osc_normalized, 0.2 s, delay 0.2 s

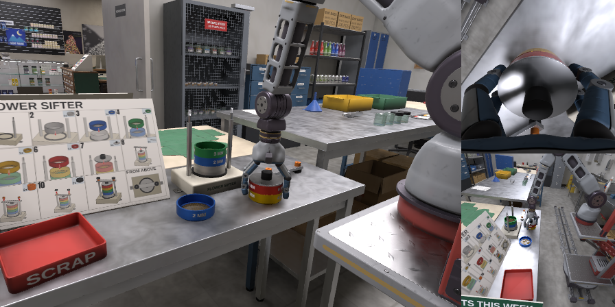R 706 -28 27, 0 0 -100, 66 75 0, 99, tips 19 -59 148, 18 56 147, -18 56 147, -18 -59 146. Base. Camera 115 541 382, 77 -57 -29, -58 -81 6

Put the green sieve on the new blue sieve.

[0.002, 0.000, 0.227, 0.000, 0.000, 0.000, -0.72, -0.006, -0.002, -0.004, 0.000, 0.000, 0.000, 0.000, 0.000, 0.000, 0.000, 0.000, 0.000, 0.000, 0.000, 0.000]
